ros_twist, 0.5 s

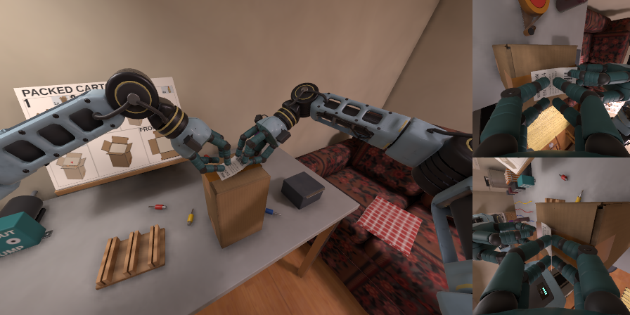R 482 -97 283, -23 79 -58, 15 -55 -82, 0, tips 18 -5 130, 19 5 130, -19 5 129, -19 -5 130. L 464 -34 294, 17 -59 -79, 21 -76 61, 3, tips 19 10 131, 19 -10 131, -19 -10 131, -19 9 131. Base. Head -10 35. Camera 141 -17 530, 80 -14 -58, -17 -98 0

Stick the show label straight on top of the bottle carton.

right_twist: {linear: {x: -0.001, y: -0.002, z: -0.002}, angular: {x: 0.00, y: 0.00, z: 0.00}}
right_gripper: {position: 0.000}
right_thumb: {thumb_x: 0.000, thumb_y: 0.000, thumb_z: 0.000}
right_index: {index_x: 0.000, index_y: 0.000, index_z: 0.000}
right_middle: {middle_x: 0.000, middle_y: 0.000, middle_z: 0.000}
right_ring: {ring_x: 0.000, ring_y: 0.000, ring_z: 0.000}
left_twist: {linear: {x: 0.004, y: -0.015, z: -0.041}, angular: {x: 0.01, y: 0.01, z: 0.00}}
left_gripper: {position: 0.004}
left_thumb: {thumb_x: 0.000, thumb_y: 0.000, thumb_z: 0.000}
left_index: {index_x: 0.000, index_y: 0.000, index_z: 0.000}
left_middle: {middle_x: 0.000, middle_y: 0.000, middle_z: 0.000}
left_ring: {ring_x: 0.000, ring_y: 0.000, ring_z: 0.000}
cmd_vel: {linear: {x: 0.000, y: 0.000}, angular: {z: 0.000}}
head: {pan: 0.00, tilt: 0.00}
